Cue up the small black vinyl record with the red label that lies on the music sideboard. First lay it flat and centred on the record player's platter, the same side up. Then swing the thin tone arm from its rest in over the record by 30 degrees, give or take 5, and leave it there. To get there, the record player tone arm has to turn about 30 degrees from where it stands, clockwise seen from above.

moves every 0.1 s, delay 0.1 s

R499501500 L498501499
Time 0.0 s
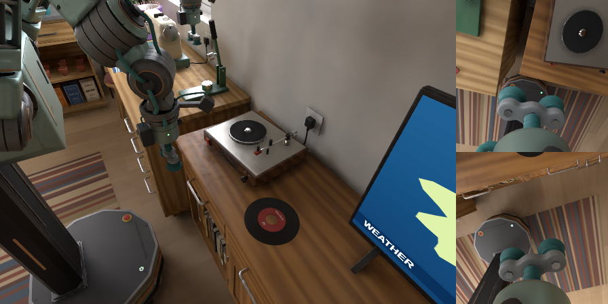C542 R469592350501600500548500412040e413486373 L470576479499600500547500412040e388502469

R501501499500503500500
R505502500500508500500
R509505500500512500500
R513507501500514500500
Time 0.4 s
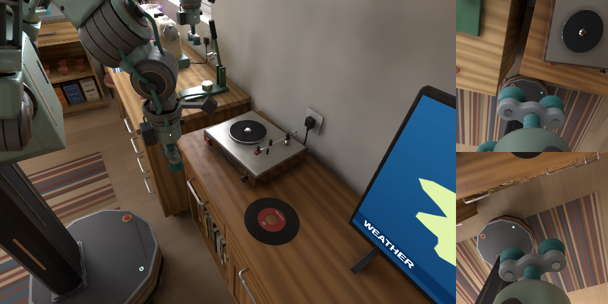C542 R471592350501600500541500409040e414486373 L470575479499600500548500412040e388502469

R518508501500515500500
R522510502500515500500
R524512502500515499500 L498500500
R526513502500516499500
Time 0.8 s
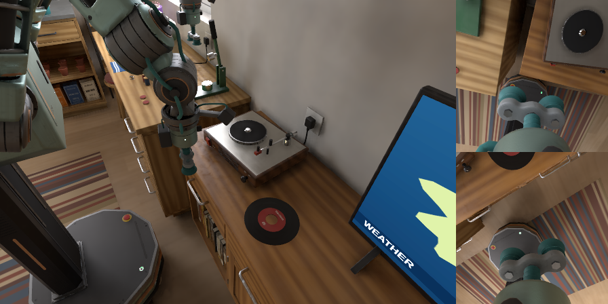C542 R479596351500600500521500402040e421489371 L470576479499600500547500412040e388502469

R526514502500517499500
R525514502500517500500
R524515502500518500500
R525516502500518499500
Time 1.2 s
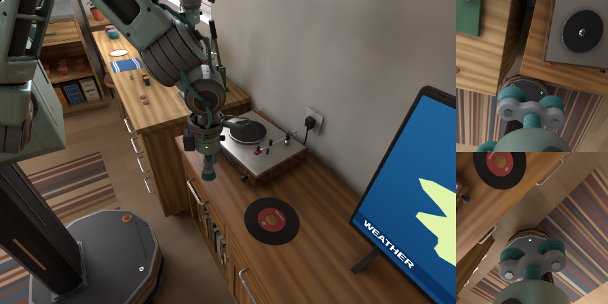C542 R489601352500600500500500400040e432493368 L470575479499600500547500412040e388502469

R524517502500518499500
R523517502500518499500
R523518502500519499500
R523518502500519499500
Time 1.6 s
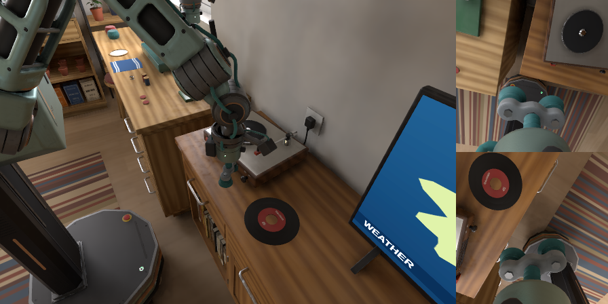C542 R500608353500600500473500404040e442499365 L470575479499600500547500412040e388502469

R522519502500519500500
R521520502500519500500
R520521501500519499500
R520521502500519499500
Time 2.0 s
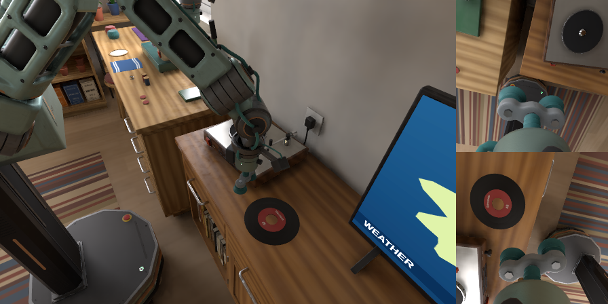C542 R511616354500600500445500417040e451506361 L470575479499600500547500412040e388502469

R519522502500519499500
R518523501500519499500
R517524501500519499500
R516524501500518499500
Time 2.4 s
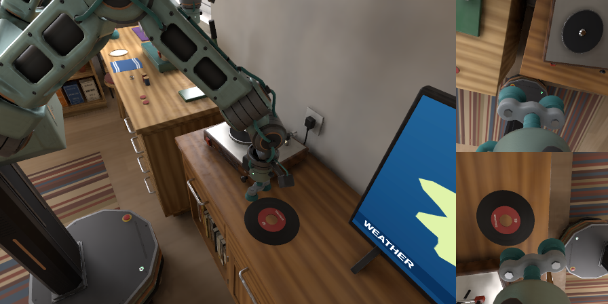C542 R519626355500600500424500436040e459515358 L470575479499600500548500412040e388502469

R515526502500518500500
R514526502500518500500
R513526501500517499500
R512527501500517499500
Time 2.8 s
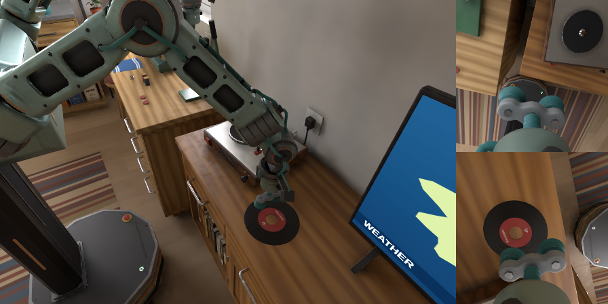C542 R526636355499600500409499458040e466525355 L470575479499600500547500412040e388502469

R510528501500516499500
R509528500500516499500
R507529501500515499500
R506530500500515500500
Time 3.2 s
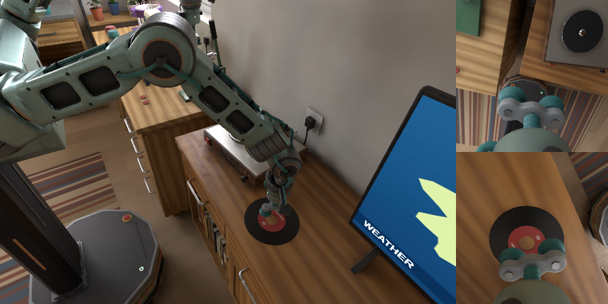C542 R531648356500600500402500481040e471537353 L470575479499600500547500412040e388502469

R504528500501514500500
R503527500500513499500
R502524500500509499500
R500521500500505499500
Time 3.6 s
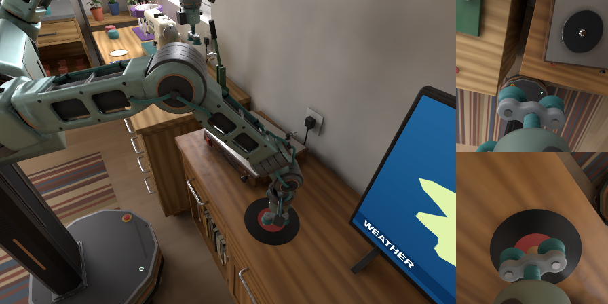C542 R533660356499600500400499500040e475548352 L470575479499600500547500412040e388502469

R499515500
R499510500
R498506499
hold
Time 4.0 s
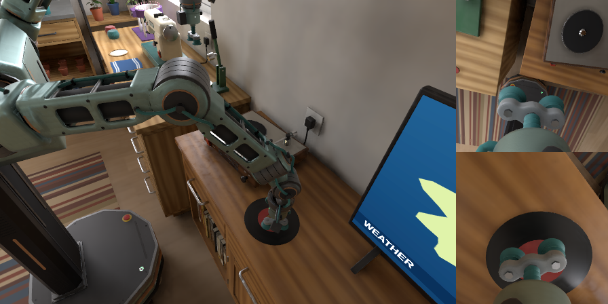C542 R534666356500600500400500503040e476554352 L470575479499600500547500412040e388502469

hold
R499500500
hold
R498502499
R498507497
R498513495500501500500
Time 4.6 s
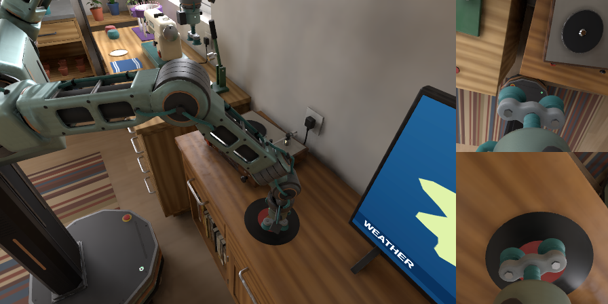C542 R534666356500600500400500502040e476555352 L470575479499600500548500412040e388502469

R498517495
R498517496
R498513498
R498509499
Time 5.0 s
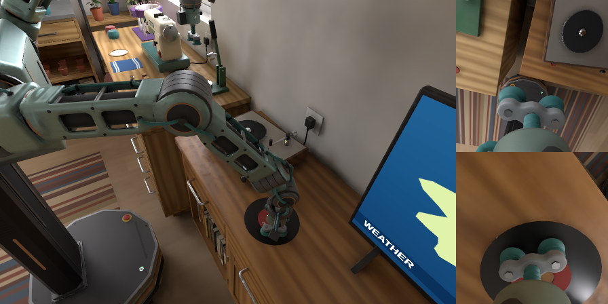C542 R534672354500600500400500503040e477560351 L470575479499600500547500412040e388502469

R498505500
hold
R498502499
R498502499500500500460
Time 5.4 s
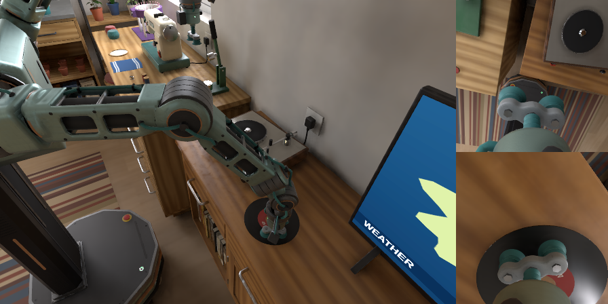C542 R533675354500600500400500503040e477562351 L469575479499600500547500412040e388502469

hold
hold
hold
hold
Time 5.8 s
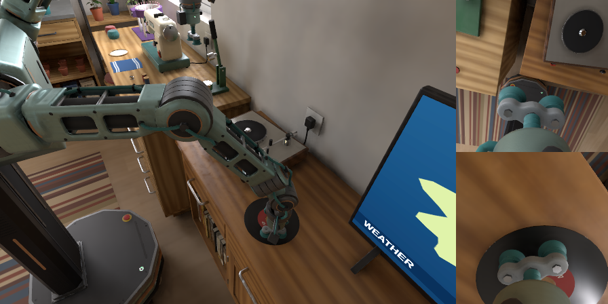C542 R533675354500600500400500503000e477563351 L469575479499600500548500412040e388502469

hold
L499501499
hold
hold
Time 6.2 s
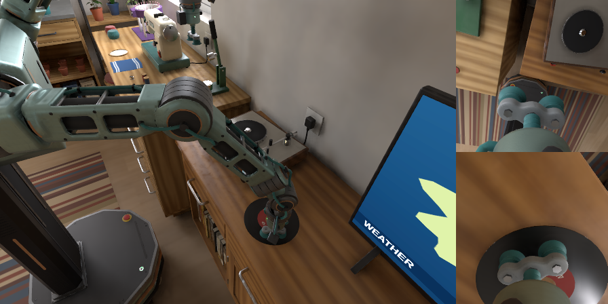C542 R533675354500600500400500503000e477563351 L469575479499600500548500412040e388502469

R499492499
R499481499
R499467500e497479505
R498456502
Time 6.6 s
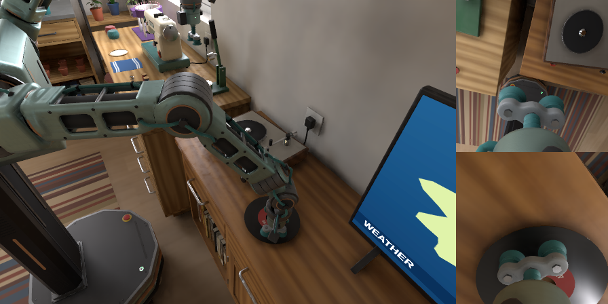C542 R533673354501600500400501503000e477559350 L470576479499600500547500412040e388502469

R498449506
R497448511
R496451520
R495455528
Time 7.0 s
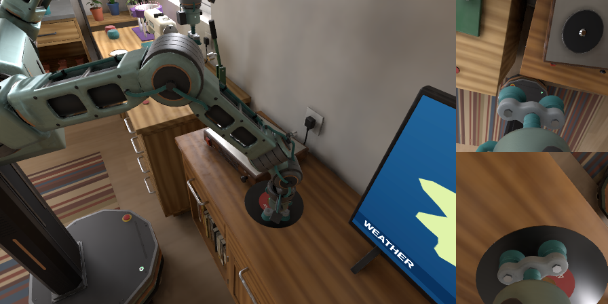C542 R533652357501600500400501503000e473542352 L470575479499600500548500412040e388502469

R493464537
R492472545
R490482550
R490490552
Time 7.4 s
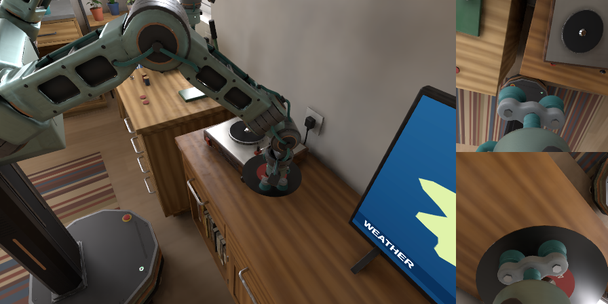C542 R531636371501600500400501503000e468530358 L470575479499600500548500412040e388502469

R490496553
R490499554
R490501553
R490501553501499501500
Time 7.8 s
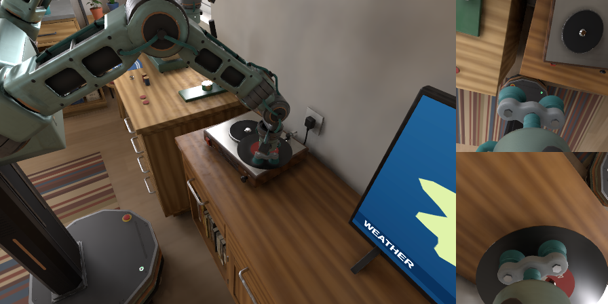C542 R527633394500600500400500503000e466530370 L470575479499600500547500412040e388502469

R490500553
R490500552
R490501553
R489503553
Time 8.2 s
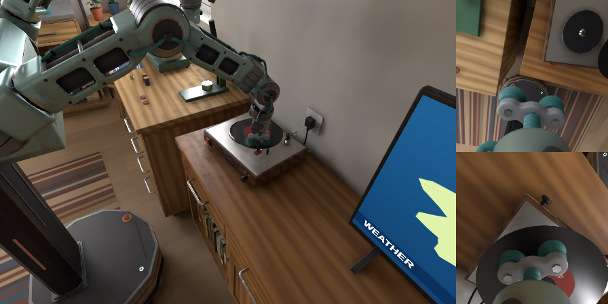C542 R524633416500600500400500503000e464535382 L470575479499600500548500412040e388502469

R489508552
R490516548
R491527538
R493534526
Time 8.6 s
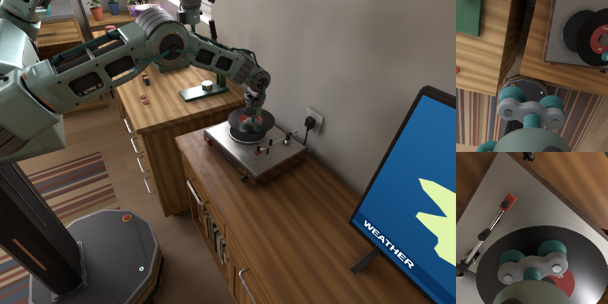C542 R521637439499600500400499503000e460547395 L470575479499600500548500412040e388502469

R495532513
R497524503
R498512499
R497504498
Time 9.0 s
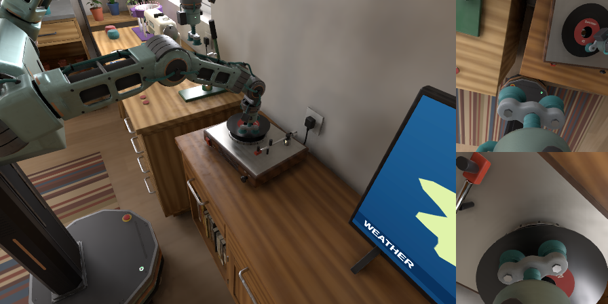C542 R519649447500600500400500503000e459561400 L470576479499600500547500412040e388502469

hold
hold
hold
hold
R497500496
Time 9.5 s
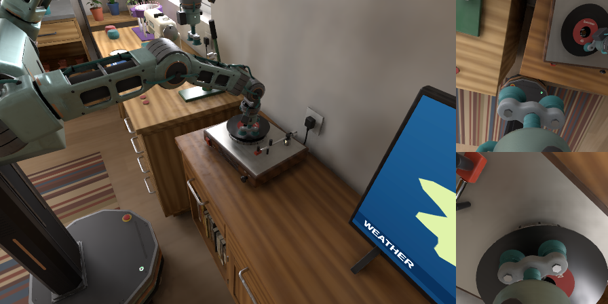C542 R519650447500600500400500502000e459562400 L470575479499600500548500412040e388502469

hold
hold
hold
R497504497
R497507497
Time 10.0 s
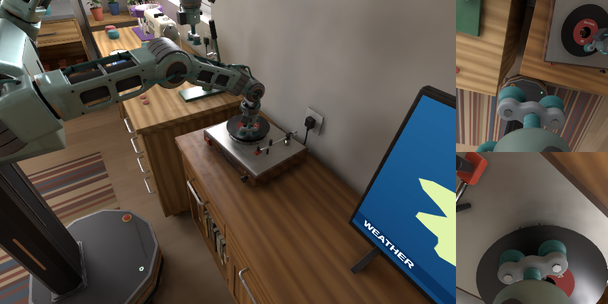C542 R519650446500600500400500502000e459561400 L470575479499600500548500412040e388502469

R497510497500501500500
R497510498
R497509498
R497507497500500500530
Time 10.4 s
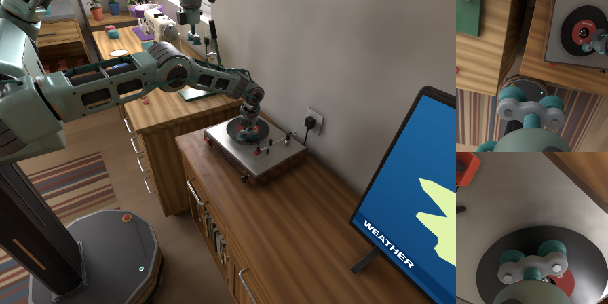C542 R519654446500600500400500503000e459565400 L470575479499600500547500412040e388502469

hold
hold
hold
hold
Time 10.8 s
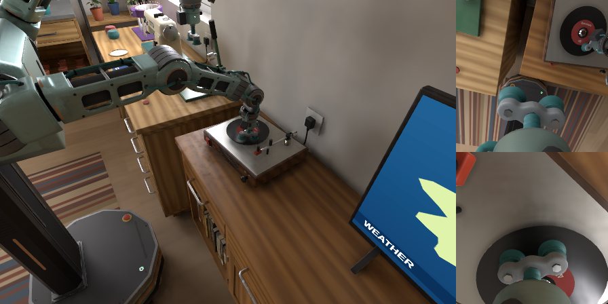C542 R519655446500600500400500503040e459566401 L469575479499600500547500412040e388502469

hold
hold
hold
R497498498
R497495497
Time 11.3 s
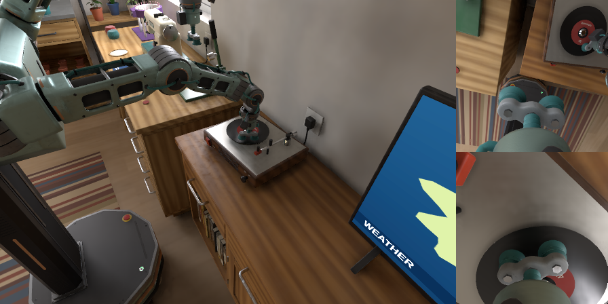C542 R519655446500600500400500503040e459566401 L470575479499600500547500412040e388502469

R497491497
R497488497
R498485498500496500500
R498482498500492500500
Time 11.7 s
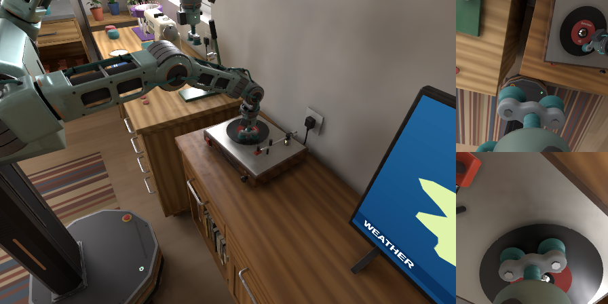C542 R519652446500600500400500503040e459562400 L470575479499600500547500412040e388502469

R499479496500488500500
R501477494500485500500
R503478492500483500500
R504481489500482500500
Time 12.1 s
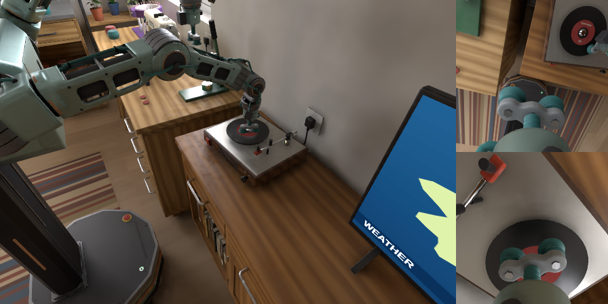C542 R520644445500600500401500487040e459555399 L470575479499600500547500412040e388502469

R507485487500482500500
R509488484500481500500
R510492481501481501500
R512495479501480501500
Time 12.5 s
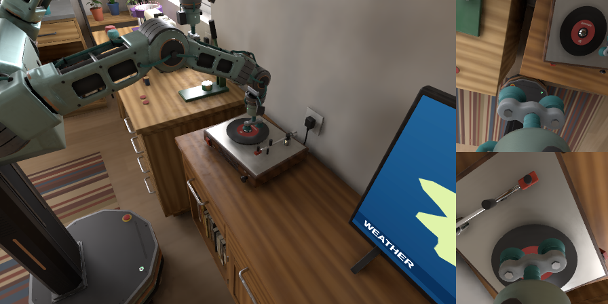C542 R523637441500600500408500461040e460550397 L470575479499600500547500412040e388502469

R512497478500480500500
R512499478500480500500
R512500478500481500500
R512501478500481500500
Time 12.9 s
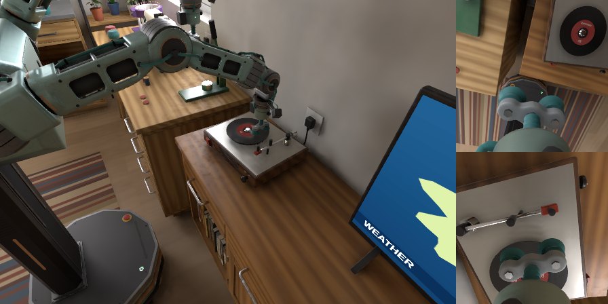C542 R528636433500600500420500439040e462549393 L470575479499600500547500412040e388502469

R512500478500482500500
R512500478500483500500
R511502480500484500500
R509505482501485500500e511531489
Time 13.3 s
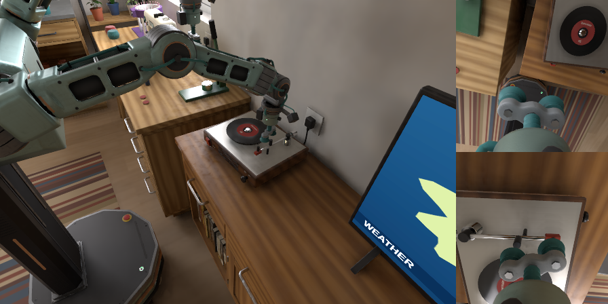C542 R534636425500600500440500420040e465551388 L470575479499600500547500412040e388502469

R507508485501490500500e510531491
R504511488500495500500e509532493
R502513491500498500500
R499515494
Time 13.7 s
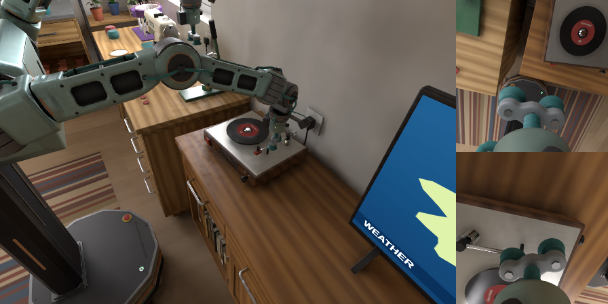C542 R539638418500600500455500411040e468556385 L470575479499600500548500412040e388502469

R498514496
R497513497
R497510498
R496507499
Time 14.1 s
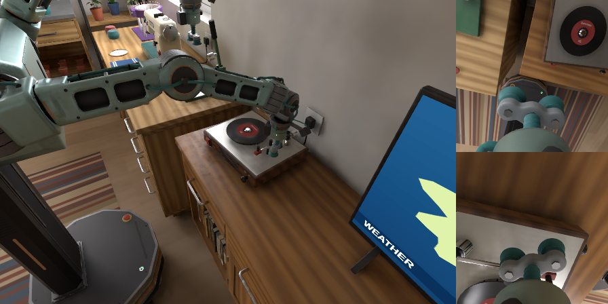C542 R540644416500600500456500410040e469562384 L470575479499600500547500412040e388502469

R495503499
hold
hold
hold
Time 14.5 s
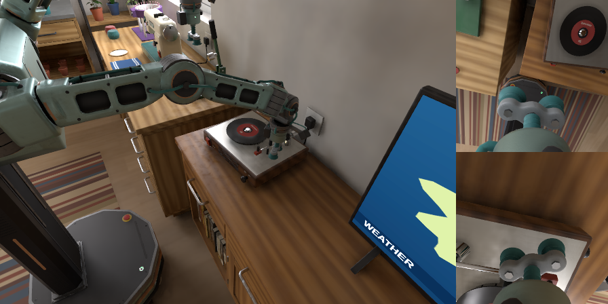C542 R540646416500600500455500410040e469563384 L470575479499600500547500412040e388502469

hold
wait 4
R493500502
R491500506
R489500509
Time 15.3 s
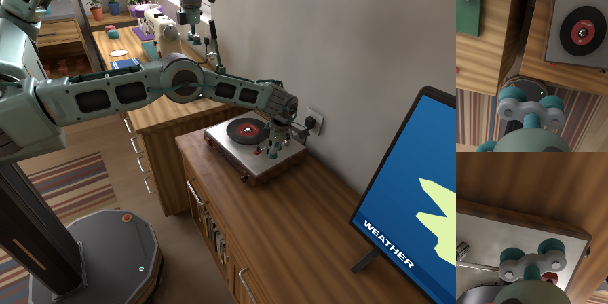C542 R539646417500600500455500410040e469563384 L470575479499600500547500412040e388502469

R487500510
R486500510
R486500510
R487500511
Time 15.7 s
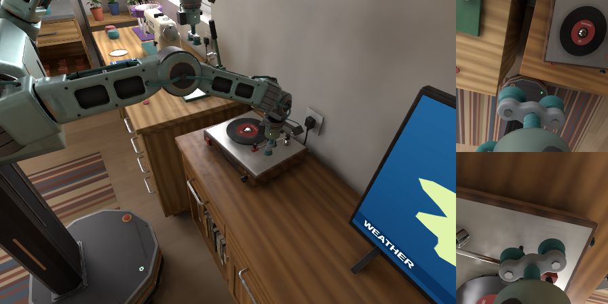C542 R536646421500600500456500410040e467561387 L470575479499600500548500412040e388502469

R488499512
R489499511
R490500510
R492500508
